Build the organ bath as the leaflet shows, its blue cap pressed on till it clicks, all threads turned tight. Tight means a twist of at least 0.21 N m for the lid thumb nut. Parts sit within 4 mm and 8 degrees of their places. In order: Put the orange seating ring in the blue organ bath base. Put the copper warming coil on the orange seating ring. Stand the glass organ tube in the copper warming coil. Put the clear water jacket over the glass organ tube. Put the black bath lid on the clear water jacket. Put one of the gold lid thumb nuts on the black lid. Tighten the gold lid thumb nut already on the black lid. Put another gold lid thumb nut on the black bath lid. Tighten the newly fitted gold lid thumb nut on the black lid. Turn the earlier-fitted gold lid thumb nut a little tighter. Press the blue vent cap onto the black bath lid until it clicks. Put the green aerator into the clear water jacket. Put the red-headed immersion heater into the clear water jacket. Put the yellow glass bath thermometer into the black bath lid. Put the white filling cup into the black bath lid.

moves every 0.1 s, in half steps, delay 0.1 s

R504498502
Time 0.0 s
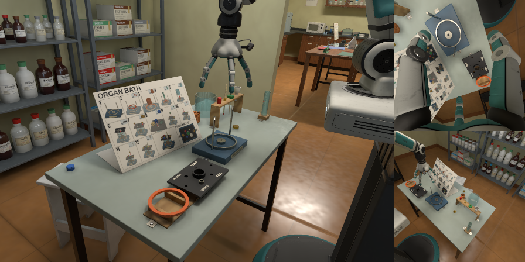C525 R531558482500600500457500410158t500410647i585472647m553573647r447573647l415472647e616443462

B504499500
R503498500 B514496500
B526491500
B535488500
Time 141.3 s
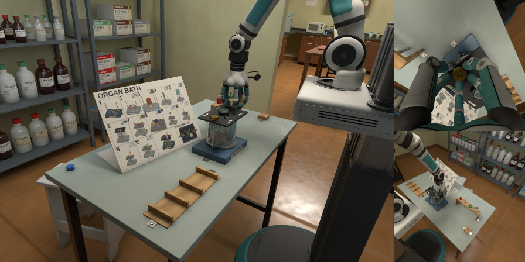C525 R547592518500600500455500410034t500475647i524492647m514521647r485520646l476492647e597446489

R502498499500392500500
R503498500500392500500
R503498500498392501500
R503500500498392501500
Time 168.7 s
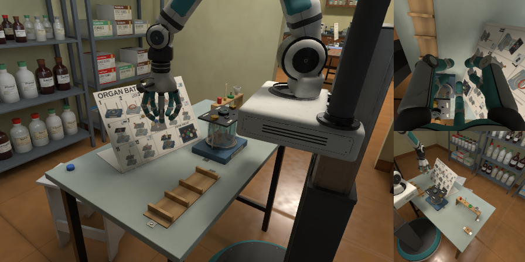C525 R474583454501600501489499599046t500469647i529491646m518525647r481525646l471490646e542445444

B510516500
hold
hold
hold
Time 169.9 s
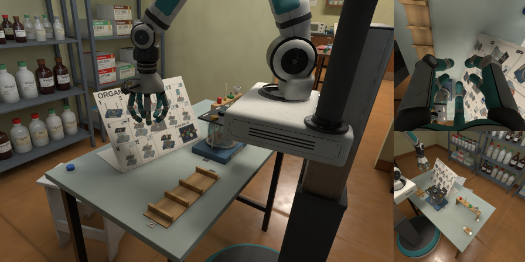C525 R466579450500600501489499599043t500471646i528491646m517524647r482525646l471491646e538445441

R416468479t500501500i499500500m499499500r501498500l502501500
R401474475t500504499i493502498m496494498r504495498l506502498
R396478478t500510496i487504494m491489494r508489494l513504494
R396478485498498501500t500498502i504499502m502504502r498503502l497499502
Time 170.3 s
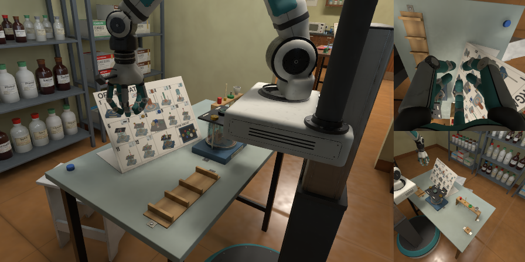C525 R448574445501600501489499599032t500475645i522493645m513518645r486519644l477493644e527450440

R397478493t500495502i507498503
R396480503
R395480511m504505502
R396482520
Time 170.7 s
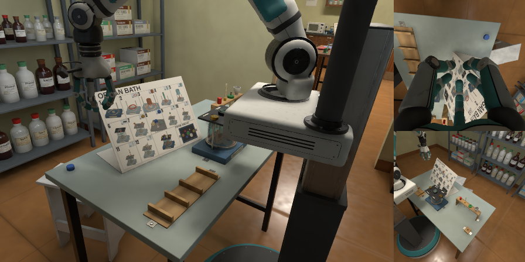C525 R425570444501600501488500599038t500473646i525492646m515522646r484522646l475492646e513460440

R398490526
R405516528l499500500
R418546526
R442576519
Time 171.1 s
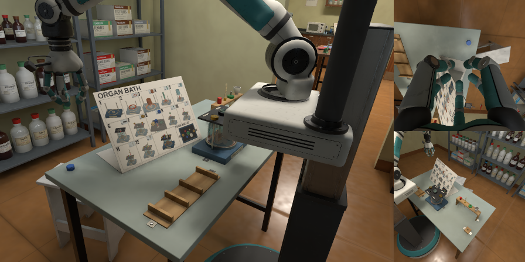C525 R404571449501600500488500599040t500472646i526492646m516523647r483523647l474491646e497477443

R465594510500498503500
R486598505
R497596502
R503592500
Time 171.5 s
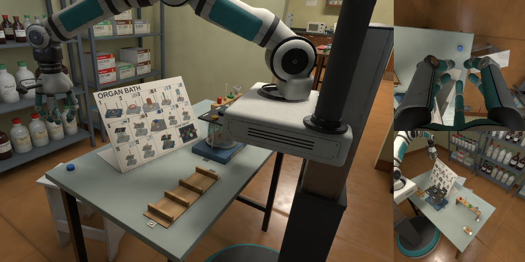C525 R396591451501600500487500599040t500472646i526492646m516523647r483523647l473491646e490491444

R503590500
R503588500
R503584500
R503568500
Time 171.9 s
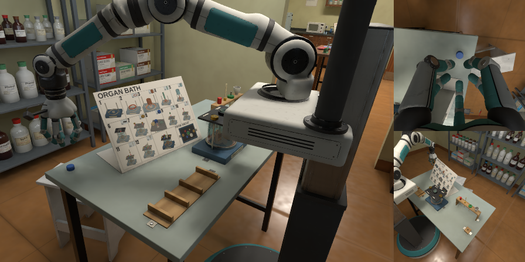C525 R396611451501600500487500599040t500472646i526492646m516523647r483523647l473491646e486502444

R504550502
R504526502
hold
hold
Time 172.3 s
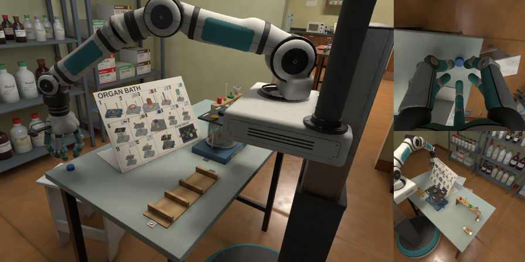C525 R396620452500600500487500599040t500472646i526492646m516523647r483523647l473491646e484506445

hold
hold
R503514500
R503532500
R503546500
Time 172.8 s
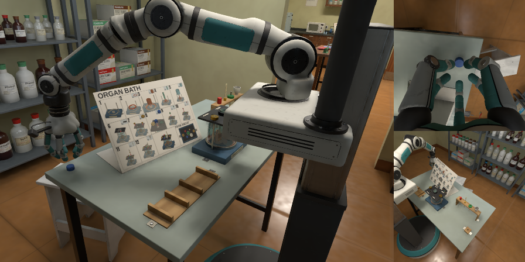C525 R396623452500600500487500599040t500472646i526492646m516523647r483523647l473491646e484509445

R501544502t500501500i499500500m499498500r501499500l501500500
R503536500t500505500i495501500m497495500r503496500l505502500
R503524500t500508500i492503500m495493500r505493500l508503500
R503512500t500510500i490503500m493491500r507491500l511503500
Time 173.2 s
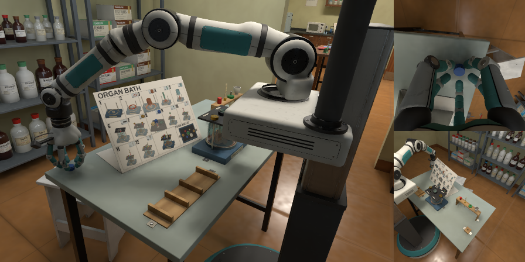C525 R396632452500600500487500599032t500476646i523492647m514519647r486520647l477493647e483515445

Rt500511500i489504500m493490500r507490500l511504500
Rt500502499i496501498m497496498r503496498l504501498
Rt500508494i487504491m491488490r508489491l513504491
Rt500516488i477508482m485479481r515480482l523508482
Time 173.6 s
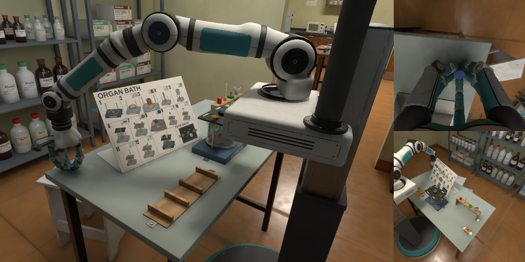C525 R396633452500600500487500599022t500481647i518494648m511515648r489515648l482494648e482515445

Rt500520487i473509480m483477479r517477480l527509480
Rt500518489i475509482m484478482r516479482l526509482
Ri475509483r515478482
Rm485478482l525510483
hold
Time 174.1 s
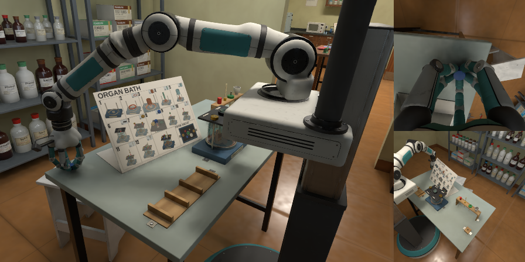C525 R396633452500600500487500599019t500482645i516494645m510514646r490514645l483493645e482515445

R503486500
R503466500
R503440500
R504418502
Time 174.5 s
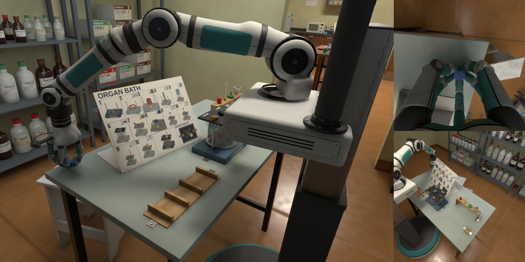C525 R396627452500600500487500599019t500482645i516494645m510514646r490514645l483494645e483510445

R503400500
R503390500
R503386500i476510483m486477482l524511482
R503386500
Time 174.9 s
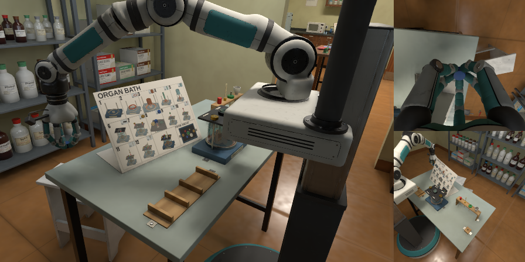C525 R396604452500600500487500599019t500482645i516494645m510514646r490514645l483494645e488495444

R506388501
R510388503
R523392505
R544398510
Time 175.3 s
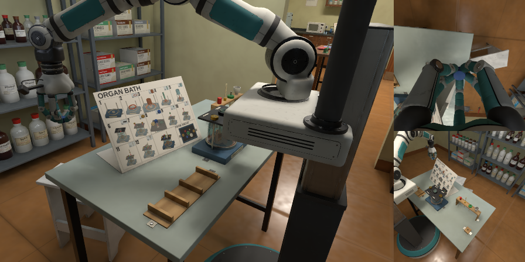C525 R398581452500600500487500599019t500482645i517494645m510514646r490514645l483494645e494482444

R568416516
R588440521
R602464523500498500500
R608482524i476511483r514477482l525509483
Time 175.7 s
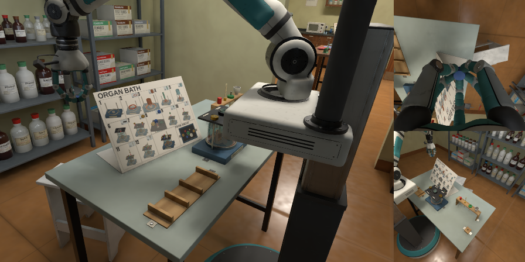C525 R415568456499600500486500599019t500482645i517494645m510514646r490514645l483494645e509464445

R611496524500498497500
R610504527500498497500
R608506531
R609506536499498498500
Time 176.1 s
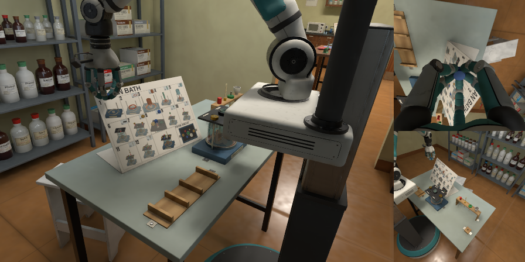C525 R438568461500600500485500599019t500482645i517494645m510514646r490514645l483494645e524452446

R608506538499496498500
R605506541
R603506545502498499500
R602506550t500518489i476511483l524511483
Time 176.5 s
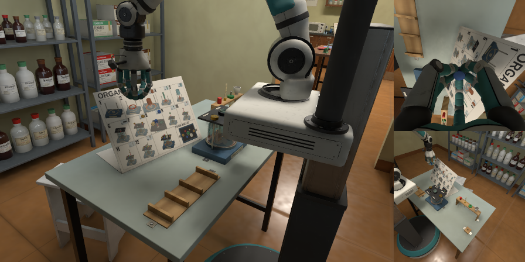C525 R460570470500600500483500599019t500482645i517494645m510514646r490514645l483494645e538445447

R600506554500498500500
R598506558
R598508558502498499500
R596510559502498499500
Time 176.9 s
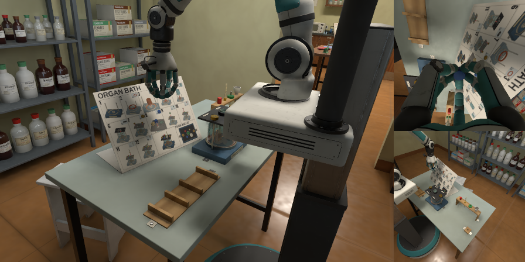C525 R481572482499600500482500598019t500482645i517494645m510514646r490514645l483494645e550442447

R593516559
R589524557500498497500
R570532543
R539538524
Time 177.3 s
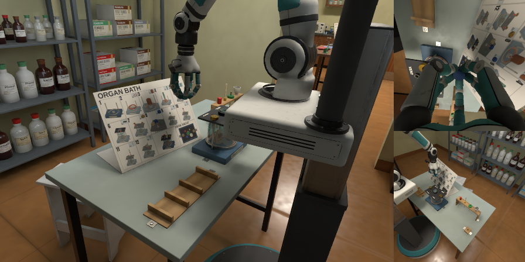C525 R499577493500600500480500598019t500482645i517494645m510514646r490514645l483494645e555441449

R514534510
hold
R501502502
hold
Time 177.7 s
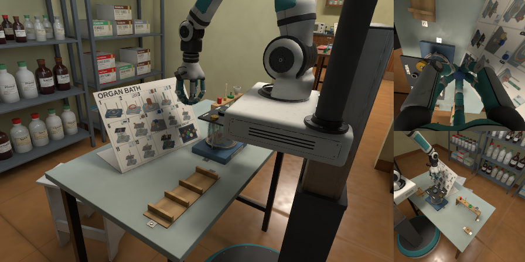C525 R501581494501600500480500598019t500482645i517494645m510514646r490514645l483494645e553442452

hold
B496499500
B486495500
B472489500
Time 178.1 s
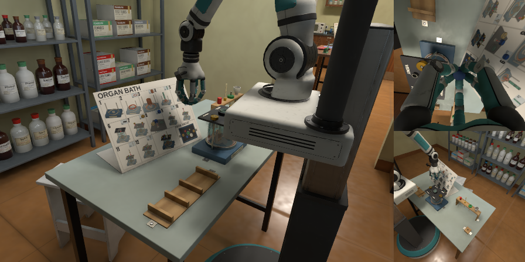C525 R502582494501600500480500598019t500482645i517494645m510514646r490514645l483494645e555442451

B459485500
B450482500
B447481500
B450481500
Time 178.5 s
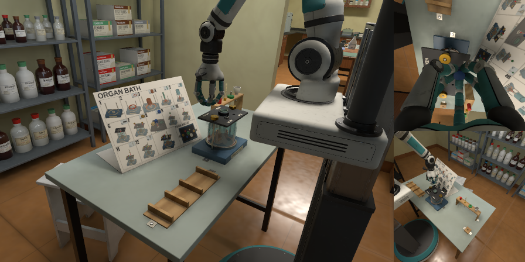C525 R525581492500600500480500598019t500482645i517494645m510514646r490514645l483494645e576442449

B458484500
Ri477512483r513477482l524509483 B470489500
B485495500
R494502499500500500500
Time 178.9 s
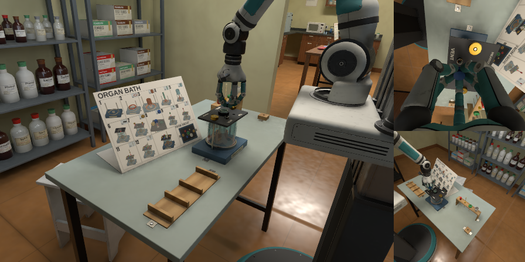C525 R540581490500600500480500598019t500482645i517494645m510514646r489514645l483494645e590442448

hold
hold
hold
hold
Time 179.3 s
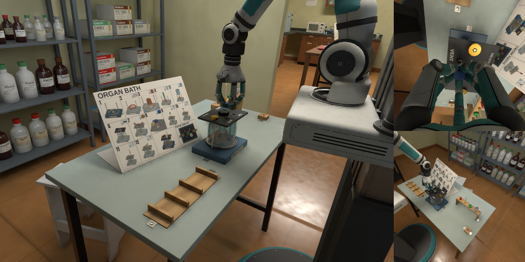C525 R538581490500600500480500598019t500482645i517495645m510514646r489514645l483494645e590442448

Rm487476482r515478482l524511484
hold
hold
R500514500
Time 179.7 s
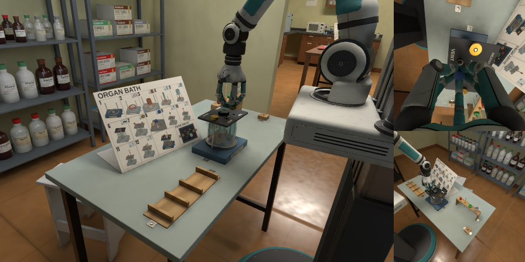C525 R538581490500600500480500598019t500482645i517494645m510514646r489514645l483494645e590442448

R497528500
R497534500
R500532500
R502520499
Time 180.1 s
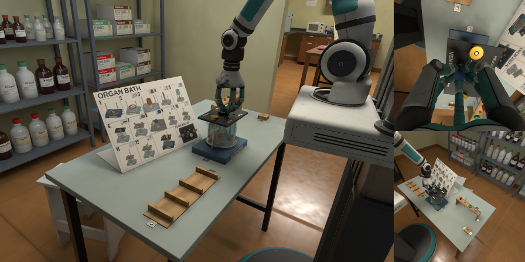C525 R537588490501600500480500598019t500482645i517494645m510514646r489514645l483494645e585444452

hold
hold
R503498500500502500500
hold
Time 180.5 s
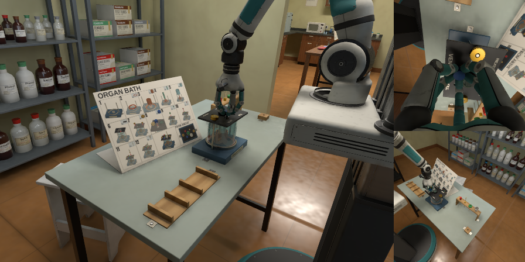C525 R537589490500600500481500598019t500482645i517494645m510514646r489514645l483494645e584444452

Ri476510484l525510483
hold
R502502499
R502504499
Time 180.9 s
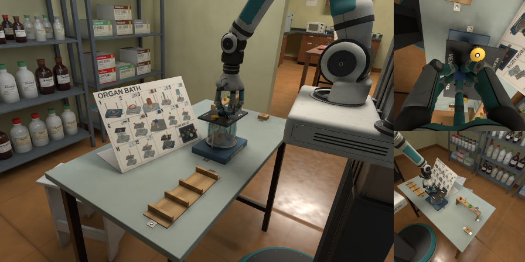C525 R537589490500600500481500598019t500482645i517494645m510514646r490514645l483494645e584444453

R502506499
R503508500
R503508500
R503508500
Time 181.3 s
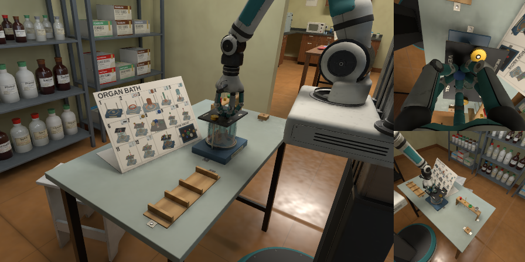C525 R537591490501600500481500598019t500482645i517494645m510514646r490514645l483494645e583445454

R503508500
R503508500
R502508499
R502508499i476512483
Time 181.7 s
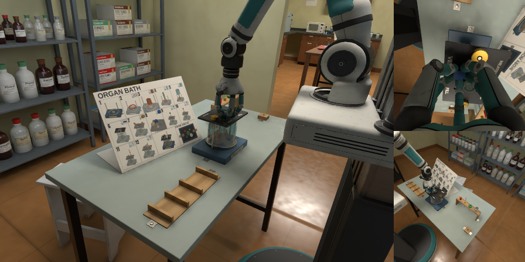C525 R538593490501600500481500598019t500482645i517494645m510514646r490514645l483494645e581446455

hold
R503498500
hold
R501500502
hold
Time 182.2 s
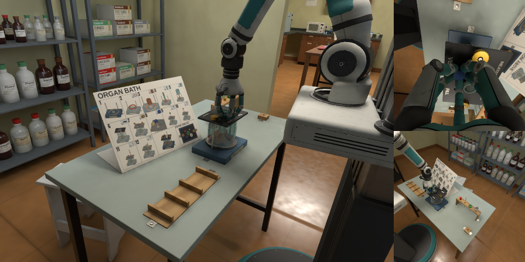C525 R538593490501600500481500598019t500482645i517494645m511514646r490514645l483494645e581446455

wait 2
R501504502
R501508502m486477482r514478483l525509483
R501510502
R501514502
hold
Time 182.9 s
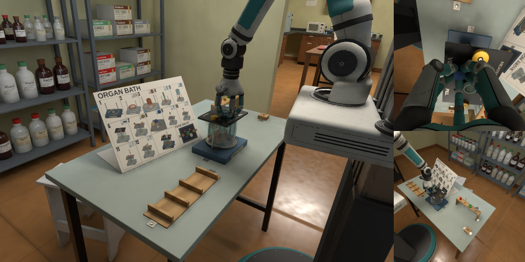C525 R538593490500600501481499598018t500482645i517494645m511513645r489513645l483494645e581446455

Ri475509482m483479482r516479482l525509482
hold
hold
R503506500
R503500500t500514492i480507487m487483487r513484487l520508487
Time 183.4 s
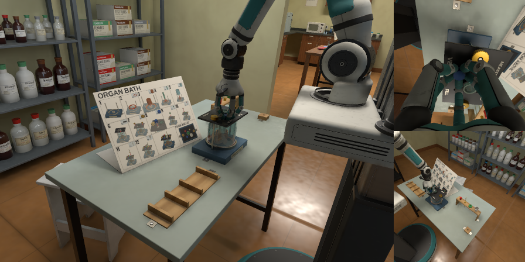C525 R538594490500600501481499598018t500482645i516493645m511513645r489513645l484493645e581446455

Rt500505498i493503497m495494497r505494497l507503497
Rt500499500i500499500m500500499r499500500l500499500
Rm500501500l499500500
Rt500499499i500500499m500501499r500500499
Ri500500499r500501499l500500499
Rt500498500i502500500m501503500r499502500l498499500
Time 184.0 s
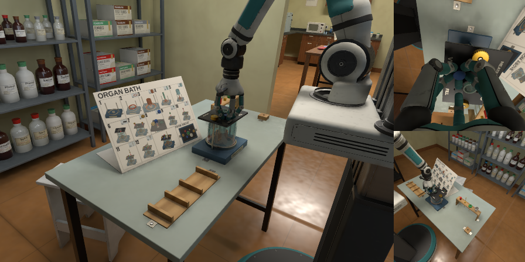C525 R538593490500600501481499598022t500480645i519493645m512514645r488514645l481493646e581446455

Rt500498500i502499499m502503500r498503500l498499499
Rt500498500
R501500502t500500499i502499500
Rt500501500m500503501
Rm500503501r500502501l500500501
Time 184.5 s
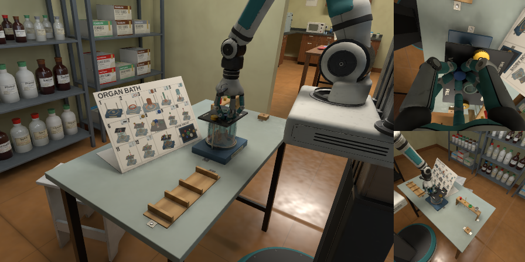C525 R538593490500600500481500598026t500479645i520492645m514516645r486516645l479492645e581446455

hold
Rr500503501
Ri502500501m499503501
R501498502
R501480502m499504501
R501458504
R505434514t500499500l499500500
